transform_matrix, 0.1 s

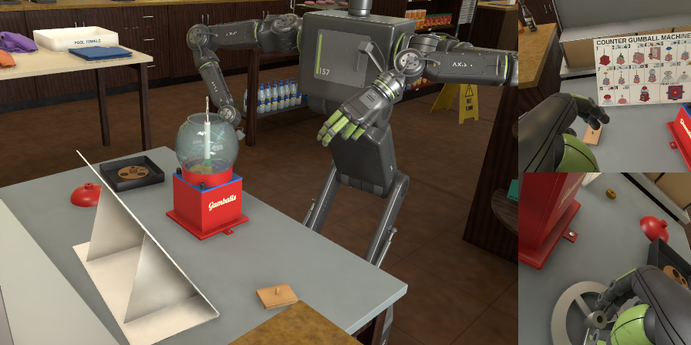R 282 -356 24, -2 1 -100, 94 -34 -2, 15, tips 15 31 125, 24 62 126, 6 60 126, -10 40 66, -21 40 60. L 379 145 341, -1 -51 -86, -100 0 1, 70, tips 15 -5 125, 24 -89 125, 6 -89 125, -10 -41 66, -21 -39 60. Base. Camera 1319 616 722, -73 -53 -43, -60 80 5
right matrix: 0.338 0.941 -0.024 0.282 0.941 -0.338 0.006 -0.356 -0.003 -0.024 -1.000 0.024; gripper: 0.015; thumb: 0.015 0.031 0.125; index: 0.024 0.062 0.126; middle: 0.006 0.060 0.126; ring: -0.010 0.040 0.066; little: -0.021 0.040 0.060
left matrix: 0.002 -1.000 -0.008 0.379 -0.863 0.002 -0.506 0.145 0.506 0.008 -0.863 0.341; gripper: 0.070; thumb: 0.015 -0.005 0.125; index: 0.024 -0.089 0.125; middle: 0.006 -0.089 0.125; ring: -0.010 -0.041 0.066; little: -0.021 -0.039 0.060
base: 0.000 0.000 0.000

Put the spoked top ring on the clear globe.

right matrix: 0.338 0.941 -0.024 0.282 0.941 -0.338 0.006 -0.356 -0.003 -0.025 -1.000 0.024; gripper: 0.000; thumb: 0.016 0.041 0.121; index: 0.023 0.057 0.124; middle: 0.006 0.057 0.123; ring: -0.010 0.041 0.063; little: -0.021 0.040 0.058
left matrix: 0.002 -1.000 -0.008 0.379 -0.862 0.002 -0.506 0.145 0.506 0.008 -0.862 0.341; gripper: 0.069; index: 0.023 -0.088 0.125; middle: 0.006 -0.090 0.125; little: -0.022 -0.039 0.060
